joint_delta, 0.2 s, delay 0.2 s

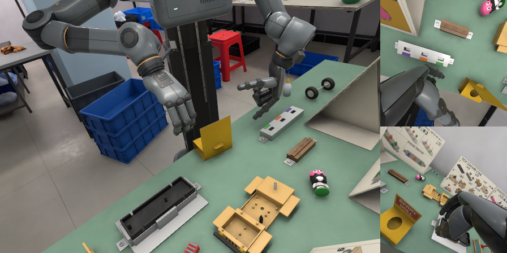R joints 26 73 -46 129 39 -55 49, 524 -192 169, 1 1 -100, 95 32 1, 27, tips 17 25 124, 25 69 125, 6 69 124, -15 69 121. L joints 9 24 -25 118 57 -98 126, 437 37 112, -18 -91 -38, -4 -38 92, 70, tips 17 12 122, 29 -105 124, 6 -43 79, -13 -40 67. Torso joints 720. Base. Camera 1024 -263 510, -80 14 -58, 28 95 -15

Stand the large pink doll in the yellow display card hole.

R500499500499500500500499t500500500i500500500m500500499r500500500 L516503494495488495505492t500492502i500507501m500500497r500500500
